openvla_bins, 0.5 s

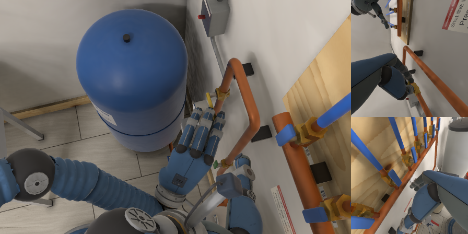R 160 158 577, 43 -31 85, 54 84 3, 154, tips 26 -17 196, 37 167 199, 7 168 200, -22 168 194. L 104 12 958, 38 -85 36, -14 33 93, 9, tips 27 -61 196, 39 -96 202, 6 -96 201, -22 -82 194. Camera 2066, 0 -32 -95

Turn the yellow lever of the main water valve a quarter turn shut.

129 127 129 128 128 128 255 128 128 128 128 128 128 128 128 128 128 128 128 101 145 125 123 123 128 51 128 142 129 128 111 127 128 115 128 128 111 129
